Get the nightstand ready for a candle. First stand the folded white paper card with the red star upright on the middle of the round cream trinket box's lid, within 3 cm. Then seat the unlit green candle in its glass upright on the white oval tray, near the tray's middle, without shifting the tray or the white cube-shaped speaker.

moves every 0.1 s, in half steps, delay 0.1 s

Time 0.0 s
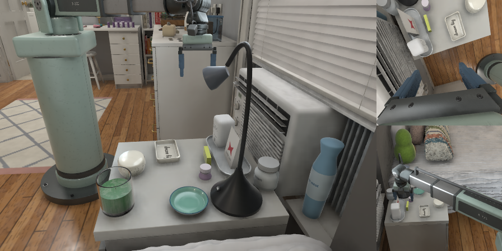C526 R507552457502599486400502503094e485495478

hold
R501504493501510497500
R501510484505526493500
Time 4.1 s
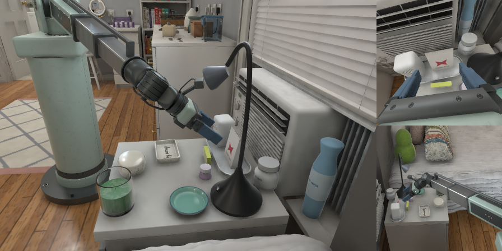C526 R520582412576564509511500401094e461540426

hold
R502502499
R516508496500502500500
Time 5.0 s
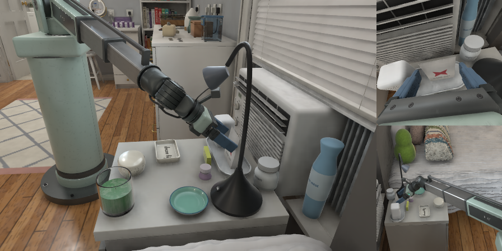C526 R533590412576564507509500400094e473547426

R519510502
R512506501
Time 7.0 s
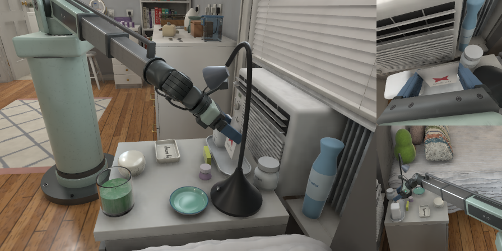C526 R536582412576564507509500400083e475540426

R500496500
hold
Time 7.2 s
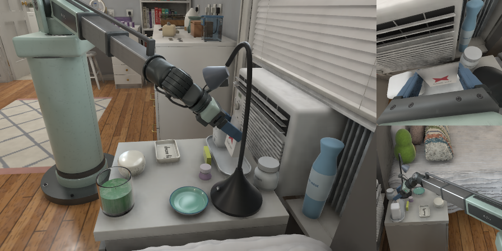C526 R536581412576564507509500400083e475539426

hold
R478498500500502500500
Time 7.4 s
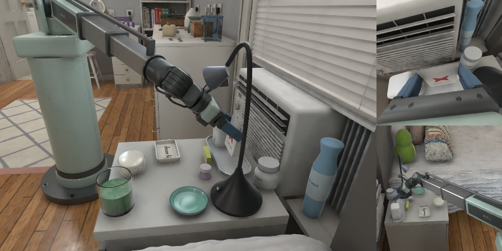C526 R536581412576564507509500400083e475539426

R453496501500504500500
R432494503500506500500
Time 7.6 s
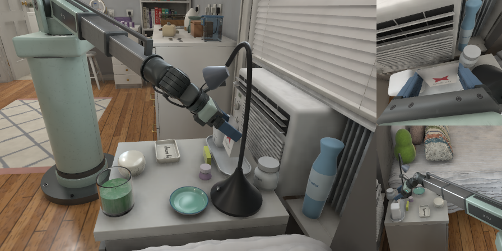C526 R531581412576564506508500400083e471538427

R418492501500508500500
R403490502500510500500
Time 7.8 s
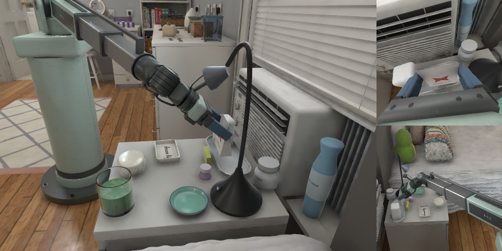C526 R522580412577564504505500400083e463537429

R396490503500512500500
R394490500500514500500
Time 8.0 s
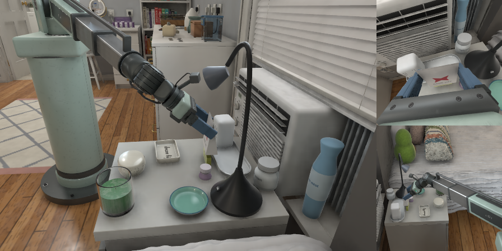C526 R511579412577564501500500400083e452536431

R395490497500516500500
R395490493500516500500
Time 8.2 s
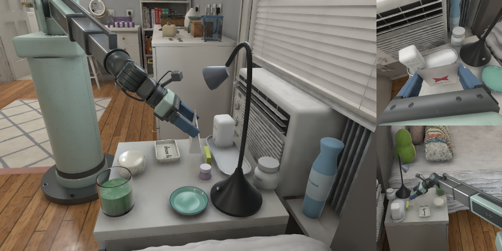C526 R500578412577564496495500400083e442535434

R394488486501516502500
R399488482501514502500
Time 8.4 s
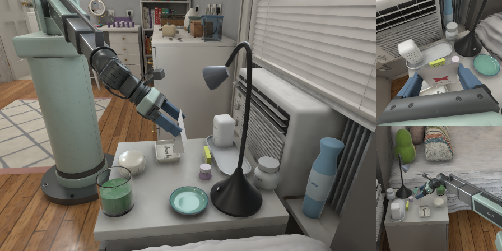C526 R488576410576564492489501401083e431534436

R400488479498514501500
R403492477498512501500
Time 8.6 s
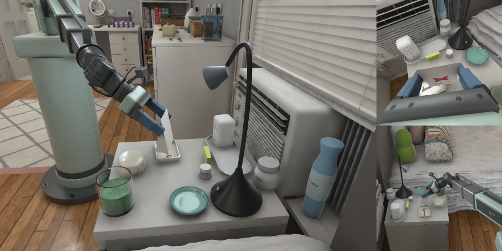C526 R477575408576564488484500401083e422532436

R414496476500510500500
R430502477500508500500
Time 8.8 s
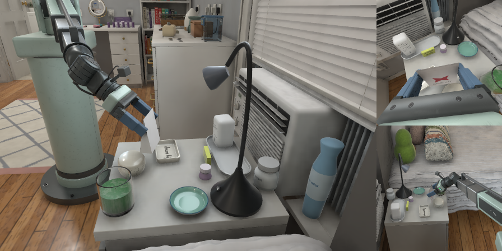C526 R468575405575564485480500402083e414532436

R445506481500506500500
R461514486500504500500
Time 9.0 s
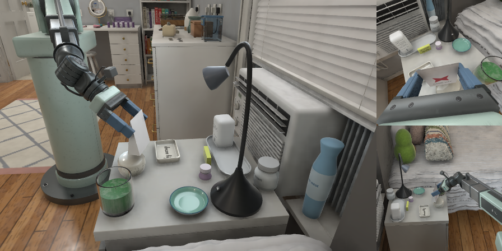C526 R462575403575564483478500403083e409532435

R477522489
R491524496501502502500
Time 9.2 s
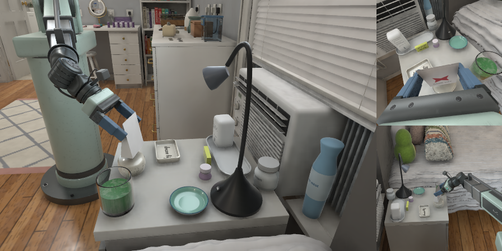C526 R459577402575564482477500403083e407533435

R497520499
R498514501
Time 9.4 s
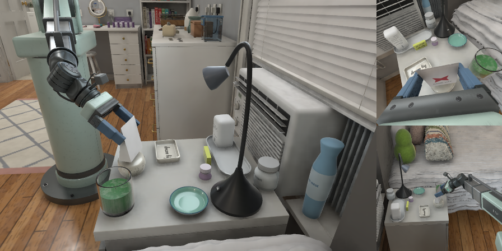C526 R459580402574564482476500403083e406536434

R500510500
hold
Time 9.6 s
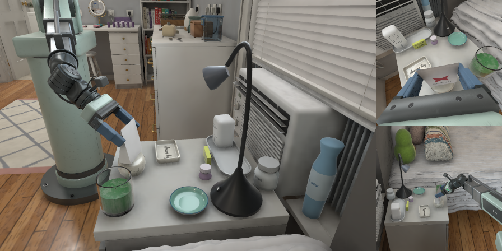C526 R459581402574564482476501403083e406537434

hold
R500502500500500500511
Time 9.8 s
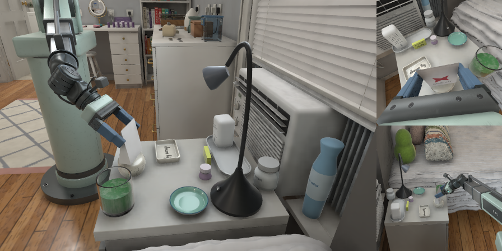C526 R459581402574564482476500403083e406537434

hold
hold
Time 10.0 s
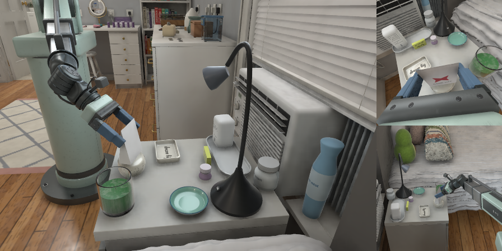C526 R459581402575564482476500403083e406537434

hold
hold
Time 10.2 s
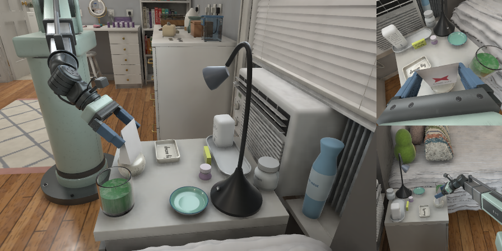C526 R459581402574564482476500403094e406537434

hold
hold
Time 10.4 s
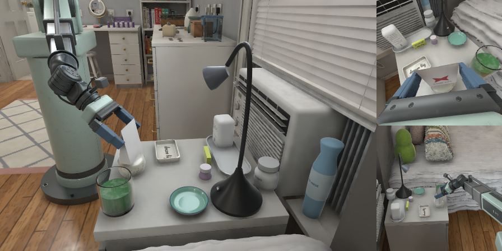C526 R459581402574564482476500403094e406537434

hold
R484494504
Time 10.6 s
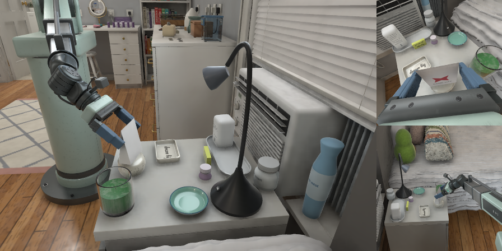C526 R459581402574564482476500403094e406537434

R469490509
R456488511
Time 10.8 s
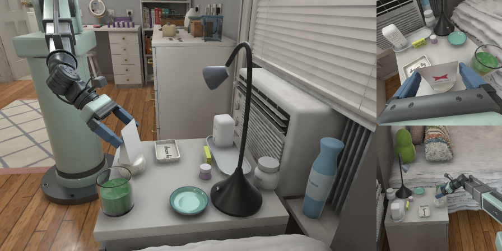C526 R455580403574564482476501403094e403536435

R452488507499502498500
R458490497499504498500
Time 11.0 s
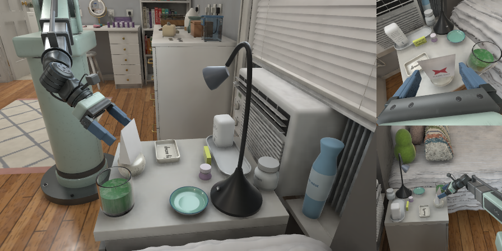C526 R451579403574564482476500403094e401536436

R463492485499504498500
R468496467499506498500
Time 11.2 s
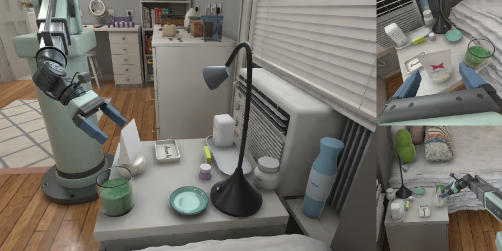C526 R447578403575564480474500403094e397535437

R470500455499508498500
R478504439498510496500
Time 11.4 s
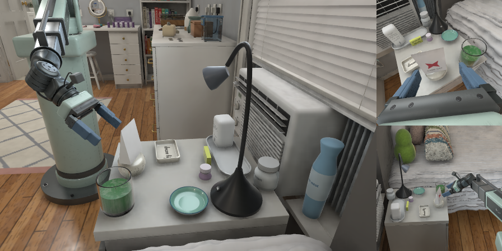C526 R444578399575563479472500404094e394535435

R486506433497510495500
R492510428498510496500
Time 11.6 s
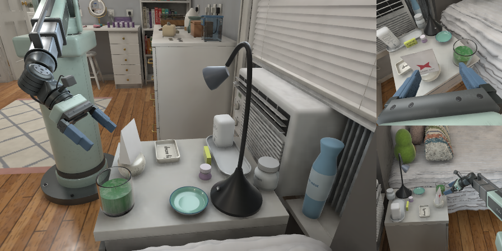C526 R442578392575562475469500405094e392536430

R498510429498510496500
R504510437498508496500
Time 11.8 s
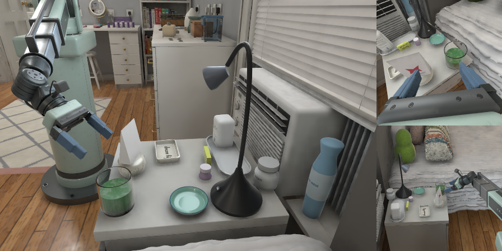C526 R441579382575560472465500406094e391538422

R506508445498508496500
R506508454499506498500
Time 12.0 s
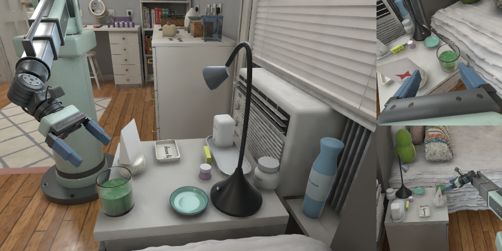C526 R442580376575559469462500407094e392540417

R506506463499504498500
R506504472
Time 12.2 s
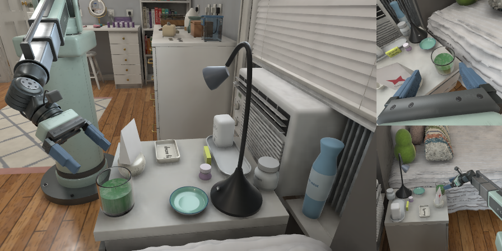C526 R443581372575558468461500408094e393541414

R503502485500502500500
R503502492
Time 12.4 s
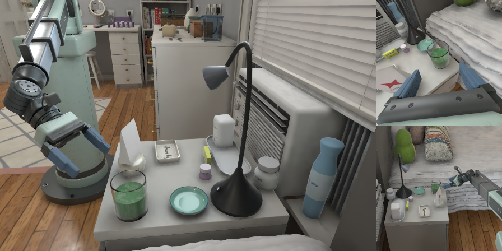C526 R443581370575558468460500408094e394541412

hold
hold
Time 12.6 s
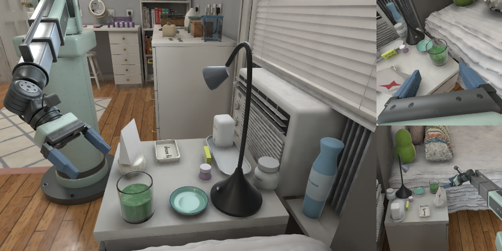C526 R443582370574558468460500408094e394541412

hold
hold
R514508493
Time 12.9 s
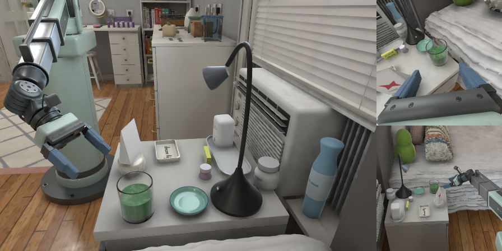C526 R443582370574558468460500408094e394541412

R533516485499500498500
R548524480
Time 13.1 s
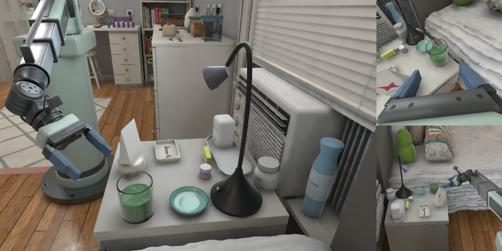C526 R447583368575558467460500408094e397543410

R555528476
R561532474
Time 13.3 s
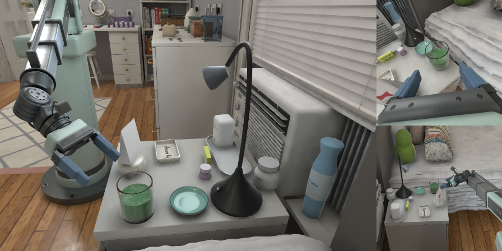C526 R451585367575558467460500408094e399544409

R567534473499500498500
R564532472
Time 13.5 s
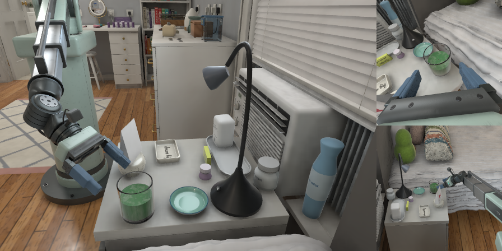C526 R458589364575558467460500408094e405548406

R560530472
R550526475
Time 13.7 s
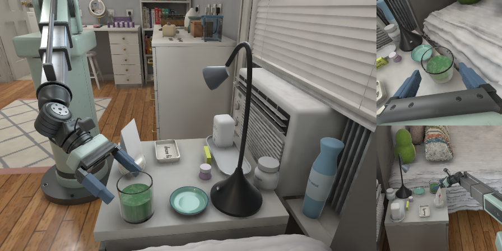C526 R467593360575557467460500408094e414553401

R540520482
R530516489
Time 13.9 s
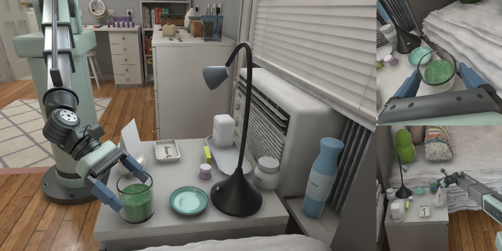C526 R471595358575557467460500408094e419555399

R521510492
R511506495
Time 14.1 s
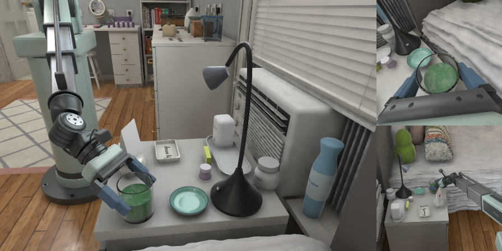C526 R473596358575557467460500408094e420556399

hold
hold
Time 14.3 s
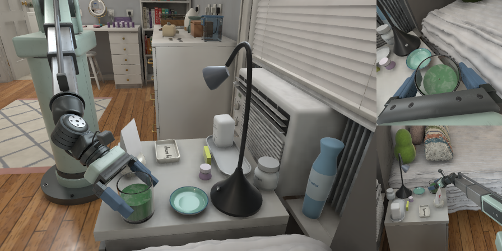C526 R474597357575557467460500408094e421556398

hold
R500500500500500500478
hold
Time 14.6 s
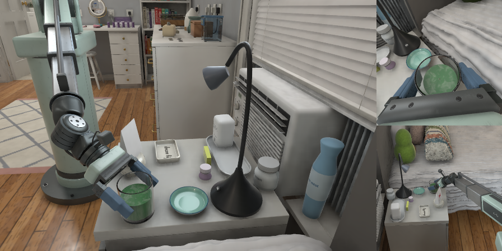C526 R474597357575557467460500408094e421556398

hold
hold
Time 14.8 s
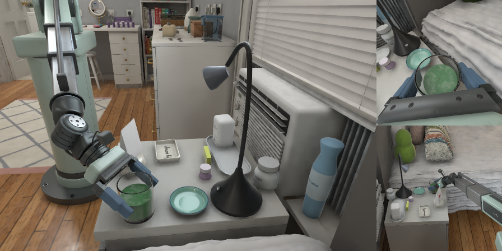C526 R474597357575557467460500408094e421556398

hold
hold
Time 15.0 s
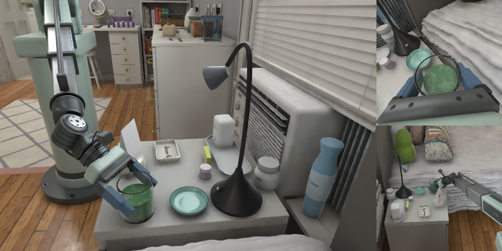C526 R474597357575557467460500408082e421556398

hold
hold
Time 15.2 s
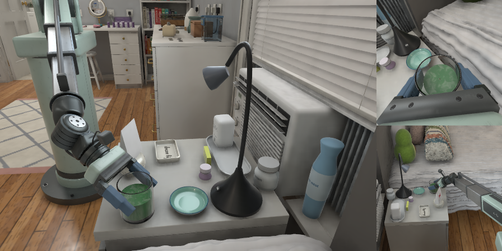C526 R474597357575557467460500408082e421556398

hold
hold
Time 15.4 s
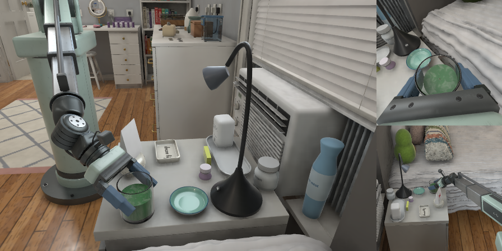C526 R474597357575557467460500408082e421556398

R497488499
R497476499
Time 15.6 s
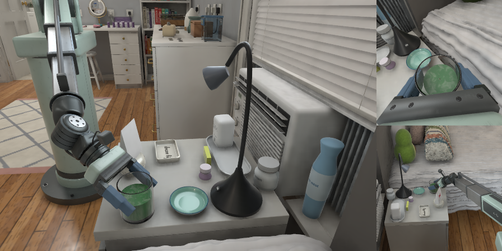C526 R474597357575557467460500408082e421556398

R500464500
R500458500
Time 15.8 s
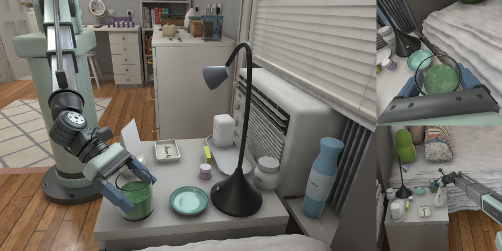C526 R474593357575557467460500408082e421553398

R500462500
R500470500
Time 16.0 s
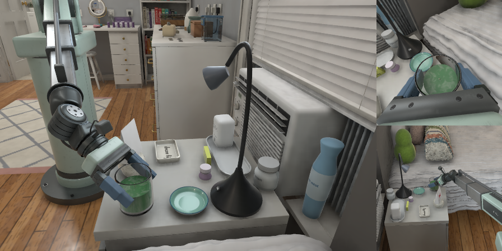C526 R474589357575557467460500408082e421551398

R500484500
hold
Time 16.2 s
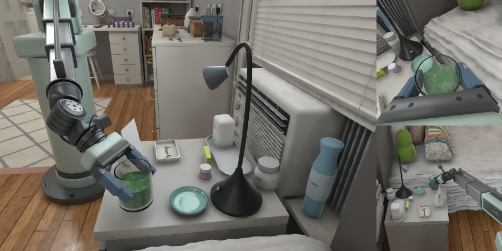C526 R474587357575557467460500408082e421548398

hold
R517494516500498500500
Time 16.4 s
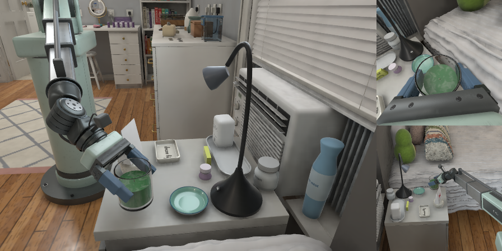C526 R474587357575557467460500408082e421547398

R539492532500494500500
R557490550500490500500
